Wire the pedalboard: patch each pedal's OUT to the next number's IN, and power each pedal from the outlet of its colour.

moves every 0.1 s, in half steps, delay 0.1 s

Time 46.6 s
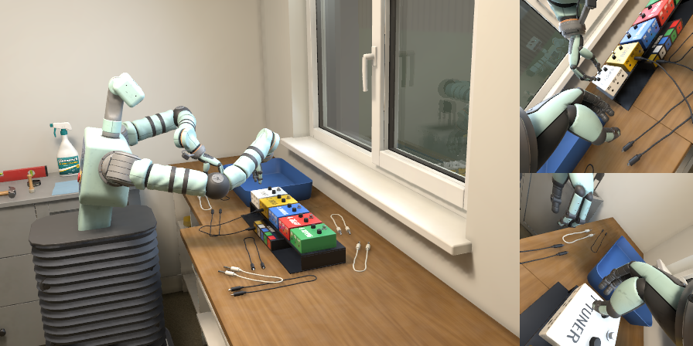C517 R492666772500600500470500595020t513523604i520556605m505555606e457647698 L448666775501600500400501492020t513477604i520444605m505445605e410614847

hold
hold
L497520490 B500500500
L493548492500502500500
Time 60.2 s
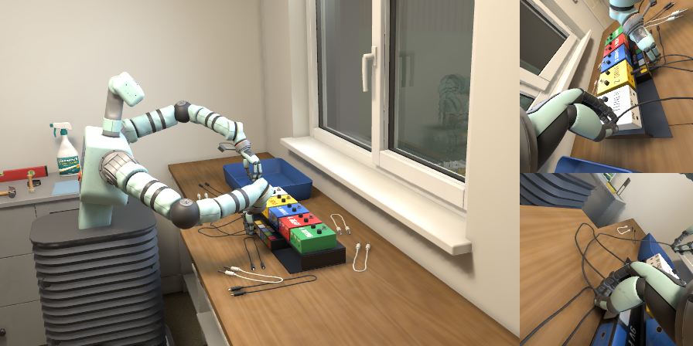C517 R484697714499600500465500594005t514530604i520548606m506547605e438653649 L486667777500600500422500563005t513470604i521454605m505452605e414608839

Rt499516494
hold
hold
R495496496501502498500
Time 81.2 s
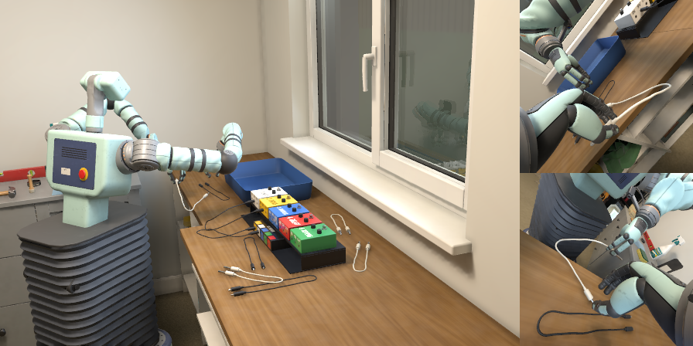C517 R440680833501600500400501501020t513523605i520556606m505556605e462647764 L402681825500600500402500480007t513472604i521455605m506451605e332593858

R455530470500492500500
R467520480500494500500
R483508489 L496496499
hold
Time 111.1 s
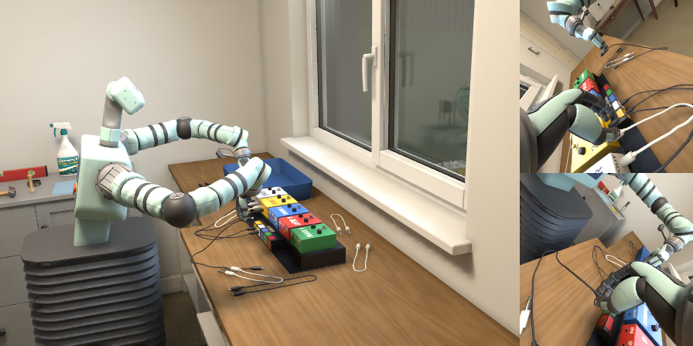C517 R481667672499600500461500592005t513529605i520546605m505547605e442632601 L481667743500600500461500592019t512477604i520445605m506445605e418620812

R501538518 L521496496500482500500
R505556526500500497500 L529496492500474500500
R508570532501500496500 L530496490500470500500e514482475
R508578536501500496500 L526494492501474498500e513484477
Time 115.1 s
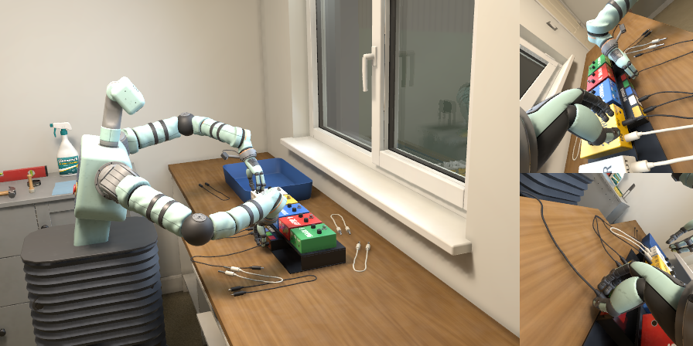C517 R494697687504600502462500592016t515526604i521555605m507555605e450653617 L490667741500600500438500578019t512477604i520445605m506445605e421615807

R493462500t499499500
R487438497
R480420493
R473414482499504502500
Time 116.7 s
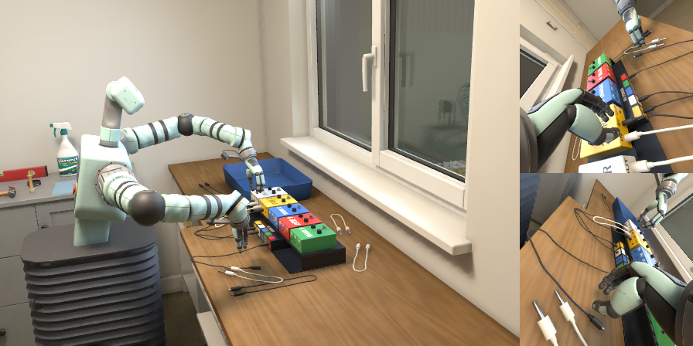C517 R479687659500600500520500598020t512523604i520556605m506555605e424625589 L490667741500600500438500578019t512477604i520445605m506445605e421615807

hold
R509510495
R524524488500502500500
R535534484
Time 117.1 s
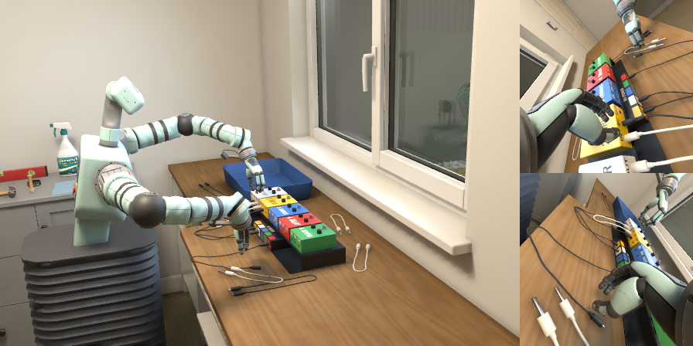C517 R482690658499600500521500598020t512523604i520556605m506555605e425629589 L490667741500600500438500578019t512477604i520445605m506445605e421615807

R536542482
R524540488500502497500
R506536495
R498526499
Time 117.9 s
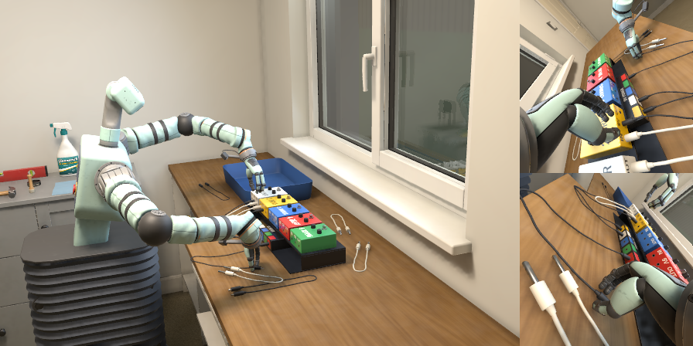C517 R487702655500600500522500598020t512523604i520556605m506555605e427640591 L490667741500600500438500578019t512477604i520445605m506445605e421615807

Rt500504500i500495500m499495500
hold
Ri500495500m500495500
Rt500503500i500494500m500495500
Rt500503500i500494500m500495500
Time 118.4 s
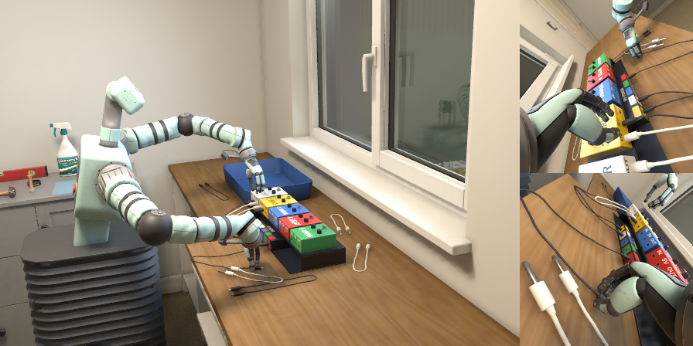C517 R487702655500600500522500598012t513527604i520552606m505551605e427640591 L490667741500600500438500578019t512477604i520445605m506445605e421615806

Ri500494500m500495500
Rt500499500i500493499m500500499
Rt500501500i500496499m500498499
Rt501509497i499496498m500495497
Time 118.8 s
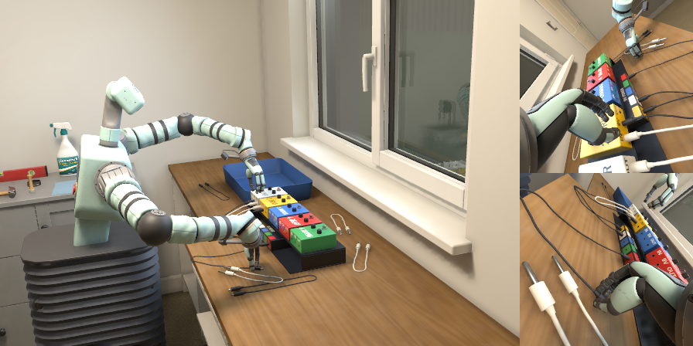C517 R487702655500600500522500598008t513526605i521546606m505548605e427640591 L490667741500600500438500578019t512477604i520445605m506445605e421615806

Rt502517495i498495498m499492497
Rt502521492i498493497m499491496
hold
R499486502i498492497m500491496
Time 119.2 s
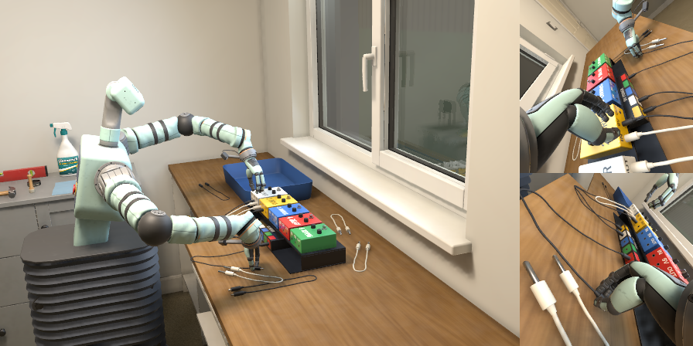C517 R487702655500600500522500598005t513529604i520546605m505547605e427640591 L490667740500600500438500578019t512477604i520445605m506445605e421615806

R499466502
R499438502t502518493i497491496m499490495 L495496496
R497414500 L491498485501500498500
R495402504500494500500 L491498485
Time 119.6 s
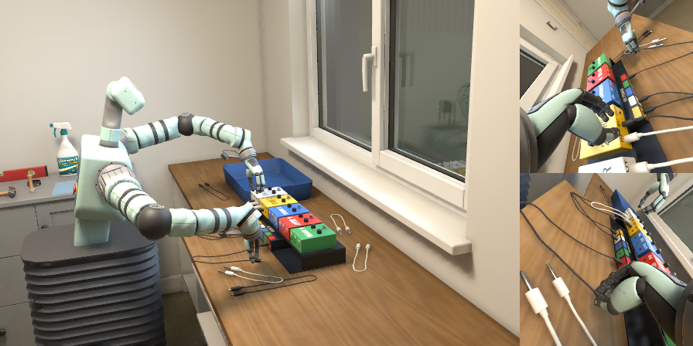C517 R488690655500600500522500598005t513529604i519546605m505547605e426632590 L490667739500600500438500578019t512477604i520445605m506445605e421615806

R493400510500484500500 L493498492
R491422518499470502500
R489460527500454503500 L499498502
R488490531500446503500
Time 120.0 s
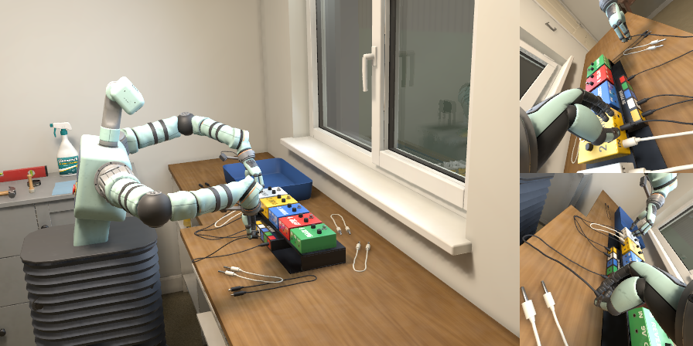C517 R486675658500600499505501600005t513529604i519546605m504547605e428627591 L489667738500600500438500578019t512477604i520445605m506445605e421615805

R486506532500444500500
R486508527500452500500
R489506521499464502500
R492502514499478502500
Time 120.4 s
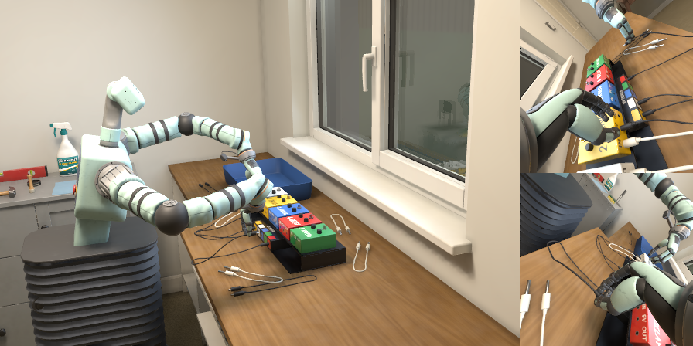C517 R484677664499600500467500594005t513529604i519546605m504547605e437636597 L489667738500600500438500578019t512477604i520445605m506445605e421615805

hold
hold
hold
R512502517501498498500 L507502510502496501500
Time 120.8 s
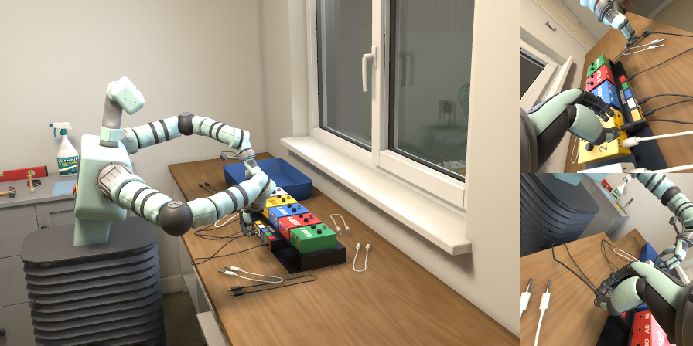C517 R484677665499600499461500592005t513529604i519546605m504547605e439637599 L489667738500600500438500578019t512477604i520445605m506445605e421615805

R528506536 L515508519502492501500
R543510553501496498500 L511506516499494502500
R554514562501496498500
R553514556500496497500
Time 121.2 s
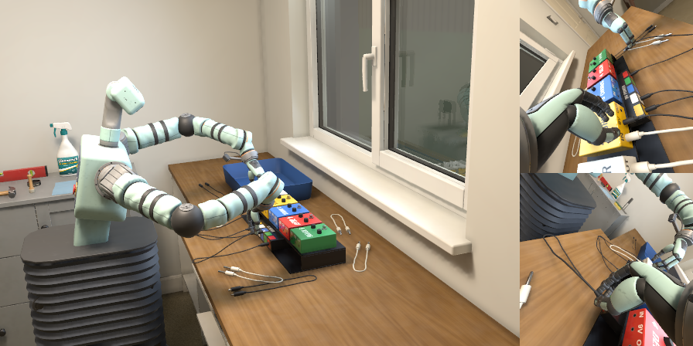C517 R491680673499600500458499591005t513529604i519546605m504547605e446642607 L492669741499600500435499576019t512477604i520445605m506445605e422616805

R547512544
R539512528
R529510515
R515504507
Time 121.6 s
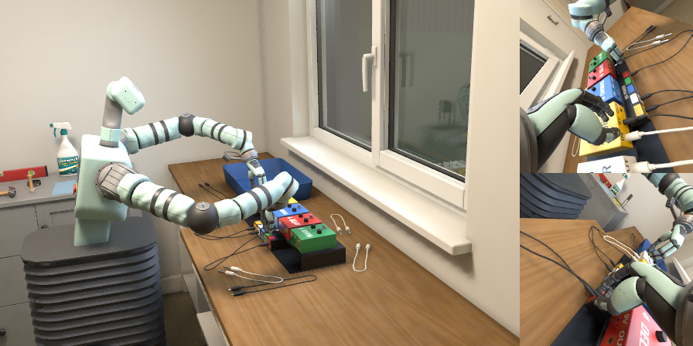C517 R502683682499600500457500590005t513529604i519546605m504547605e454646620 L492669740499600500435499576019t512477604i520445605m506445605e422616805

hold
hold
hold
R502496504t501518493i499490496m501491496
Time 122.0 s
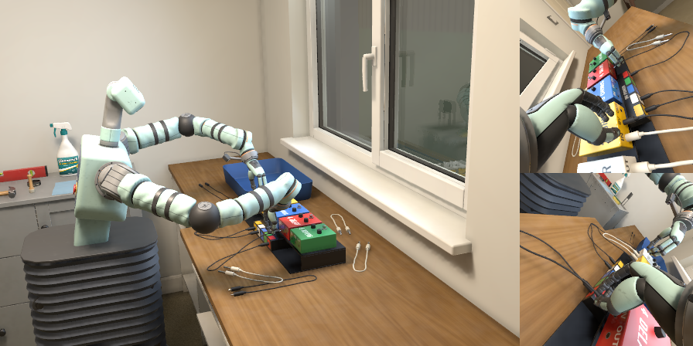C517 R503684682500600500457500590005t513529604i519546605m504547605e455646622 L492669740499600500435499576019t512477604i520445605m506445605e422616805

R506494505
R509494505
R509496505
R506496505
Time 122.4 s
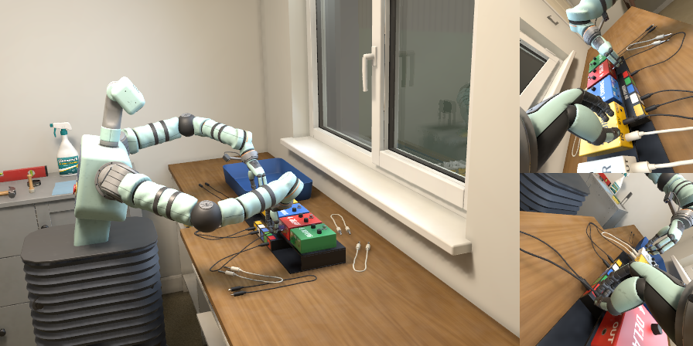C517 R505684683500600500457500590005t513529604i520546605m506548606e456646624 L492669741499600500435499576019t512477604i520445605m506445605e422616805

R506496505
hold
hold
hold
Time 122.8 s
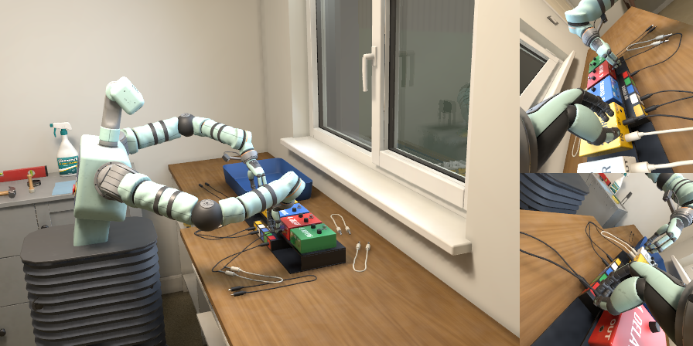C517 R506683683500600500457500590005t514529604i521546605m506547606e457646626 L491668740499600500435499576019t512477604i520445605m506445605e422616805

hold
R516498502
R529500502
Rt499518492i497489495m498489494
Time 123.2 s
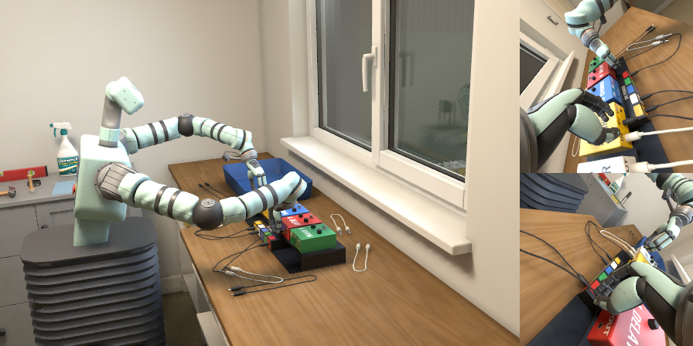C517 R508684683500600500457500590005t515530604i521547606m506548606e458646627 L491668740499600500435499576019t512477604i520445605m506445605e422616805

R513500500t500517493i496487495
L503500500500500500500
R510500500
R507500500t499511496i496489497m499490496 L502500501
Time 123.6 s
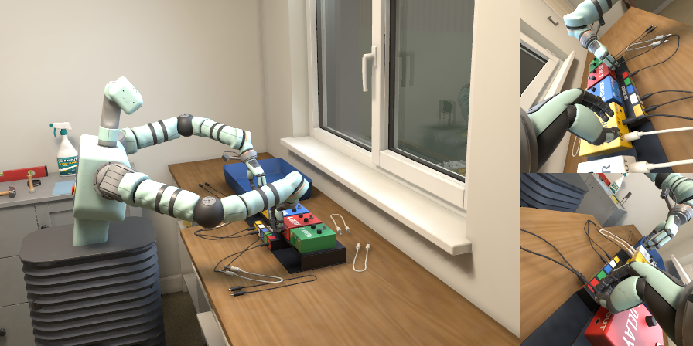C517 R509683683500600500456500590004t516533603i523550607m505550606e459646629 L491668740500600500435499576019t512477604i520445605m506445605e422616805

R500500500t499504499i498496499m500496499
R490498500t500499500i500501500m500501500
R490498500t500499500
Rt500499500i500503500m500502500
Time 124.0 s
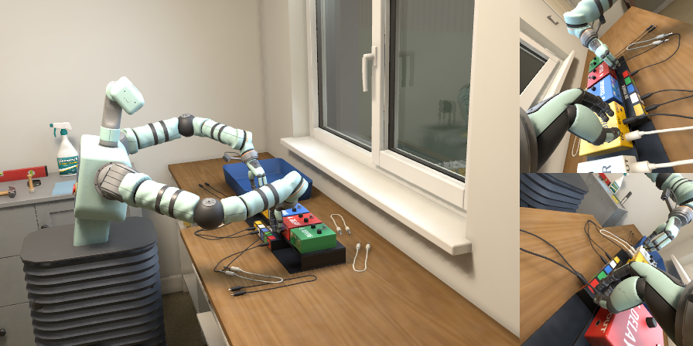C517 R508683683500600500457500590007t516531604i523551607m505550607e458646628 L492669741499600500435499576019t512477604i520445605m506445605e422616805

R493496500500500500500t500499500i500503500m500503500
Rt500495499i500506499m500506499
Rt498493500i499504499m500504499
Ri498502499m500502499
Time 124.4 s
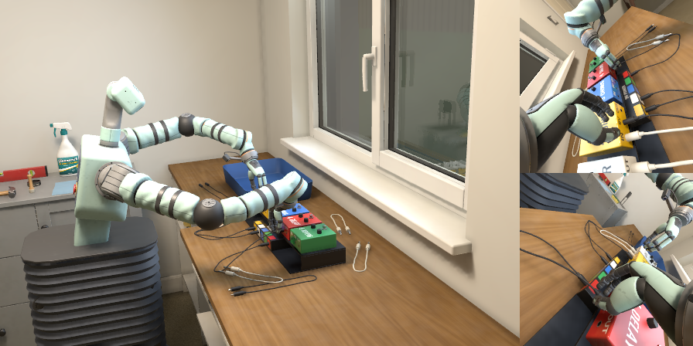C517 R508683683500600500457500590014t516528603i523555606m505555606e458646627 L492669740499600500435499576019t512477604i520445605m506445605e422616805

R497494500t498496501
R493476500t498499501i498500500 L497488500
R487456497 L497482500
R476440492t499500500 L496484502
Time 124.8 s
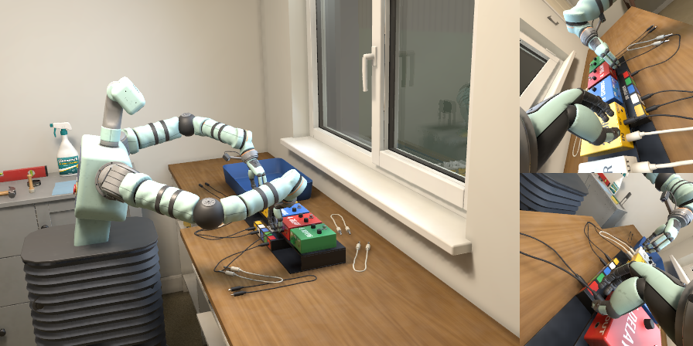C517 R507680683500600500457500590020t513523604i521556606m505555605e458645626 L492667740499600500435499576019t512477604i520445605m506445605e421615805

R469436488
R475442490
R485454493 L497498500
R492474497
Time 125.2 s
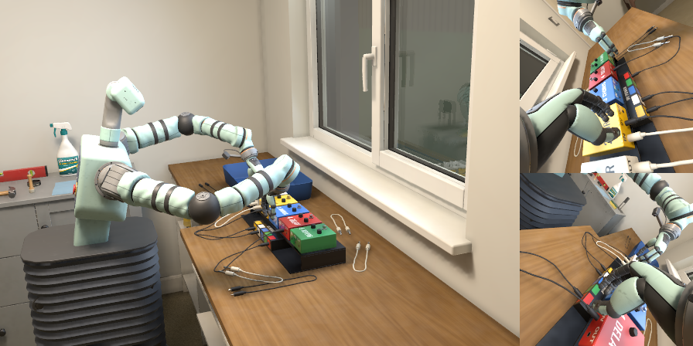C517 R502668681501600500457500590020t513523604i520556606m505555605e456639621 L491666741499600500435499576019t512477604i520445605m506445605e421615805

hold
hold
hold
R496488502 L496488499501500498500e501514498
R496472502e500478510 L494472501e497528498
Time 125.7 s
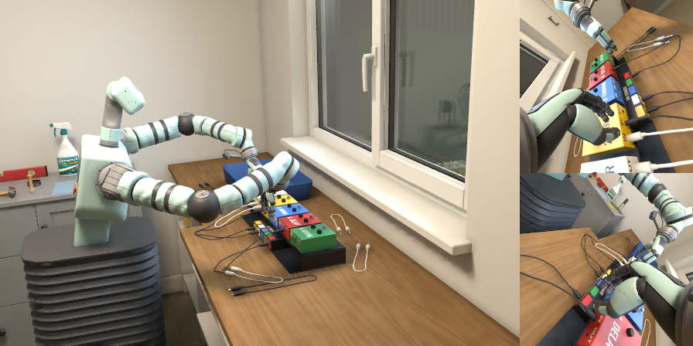C517 R502666680500600500457500590020t513523604i520556606m505555605e456637620 L492666740499600501435499576019t512477604i520445605m506445605e421615805

R494458501e495464514 L494460501500500497500e493528492
R494458501e494462518 L496460502e492522484
R496474502e497474520 L496474502500500500500e496526479
Re502494517 L499494502e499534482
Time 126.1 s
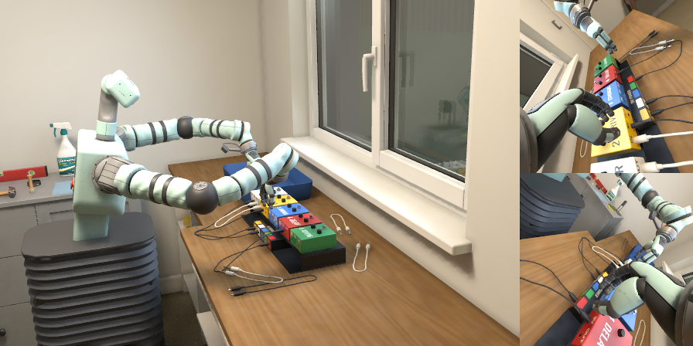C517 R502659680500600500457500590020t513523604i520556606m505555605e455630621 L491659740501600501435500576019t512477604i520445605m506445605e420618804

R502502501 L502504501499498502500e503528490
hold
R499496502 L499496502500500500500
hold
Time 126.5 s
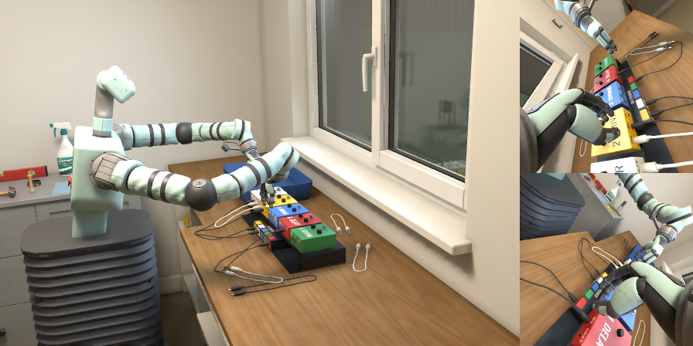C517 R502659680500600500457500590020t513523604i520556606m505555605e455629622 L492659740499600500435499576019t512477604i520445605m506445605e420623802

hold
B500496501
B499488503
B498478505
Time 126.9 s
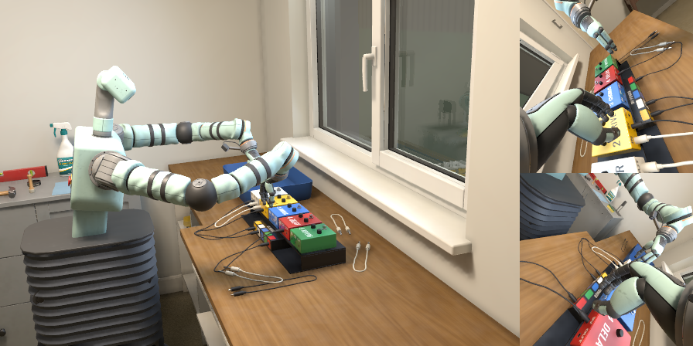C517 R502659680500600500457500590020t513523604i520556606m505555605e455629622 L491659740500600500435500576019t512477604i520445605m506445605e420623802

B497468507
L499496492 B496460510
B496453512
B496446513
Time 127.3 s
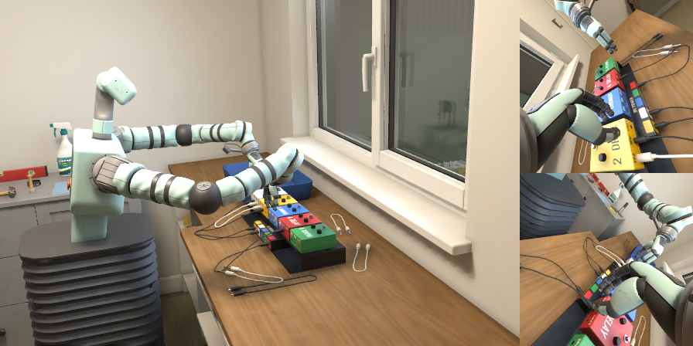C517 R505659671500600500455500589020t513523604i520556606m505555605e459629611 L494659731500600500433500574019t512477604i520445605m506445605e420623791

B496441514
B495437515
B495434516
B495432517
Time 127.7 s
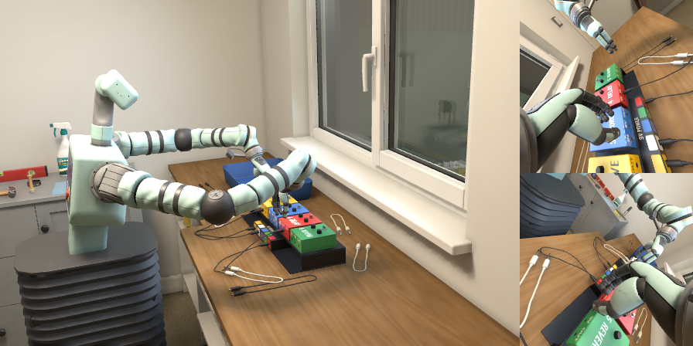C517 R513659653500600500451500587020t513523604i520556606m505555605e469629592 L499659712500600500430500571019t512477604i520445605m506445605e423623769

B495432517
B494434516
B495437515
B495440515
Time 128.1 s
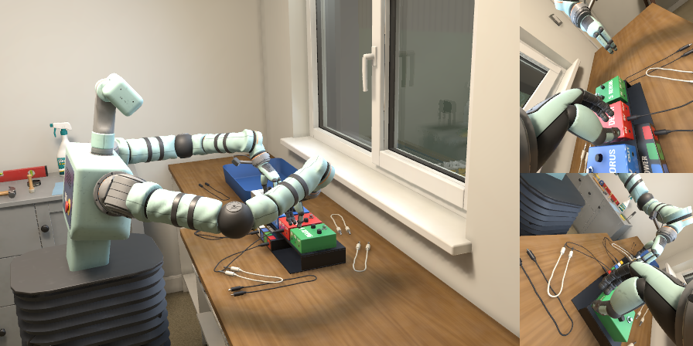C517 R523659632500600500447500584020t513523604i520556606m505555605e482629569 L505659690500600501426499568019t512477604i520445605m506445605e426623744

B496445514
B496452512
B497460509
B497468508
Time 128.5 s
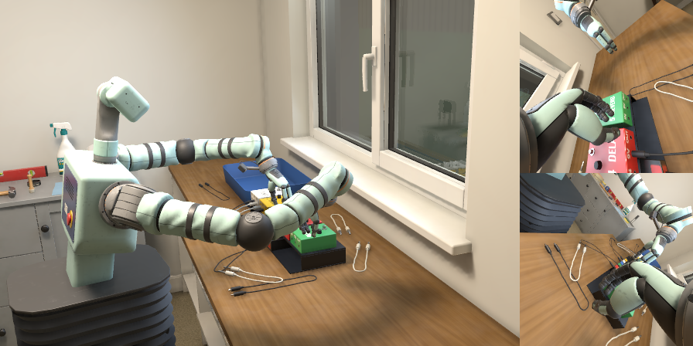C517 R531659615500600500443500582020t513523604i520556606m505555605e494629551 L512659673499600501424499565019t512477604i520445605m506445605e430623723

B498476506
B499485503
hold
hold
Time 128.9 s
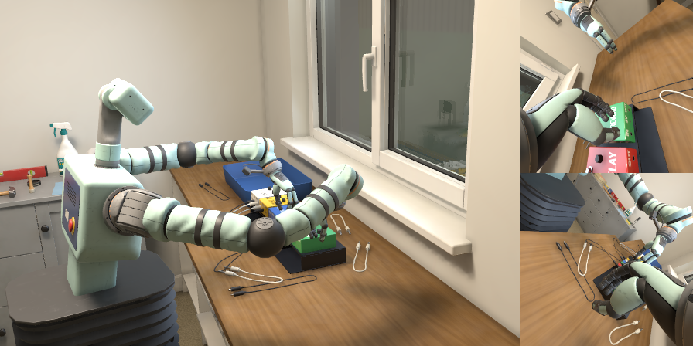C517 R535659608500600500442500581020t513523604i520556606m505555605e499629543 L515659665500600501422499563019t512477604i520445605m506445605e432623714

L495496504
hold
hold
hold
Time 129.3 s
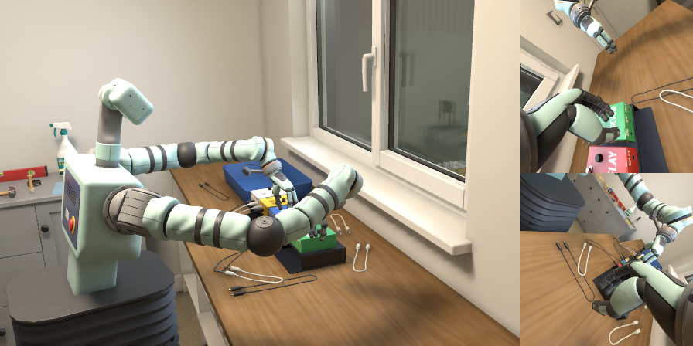C517 R535659609500600500442500581020t513523604i520556606m505555605e499629543 L514659666500600500422500563019t512477604i520445605m506445605e433623714

hold
hold
R496496502 L494498501500498500500
L486500495500486500500
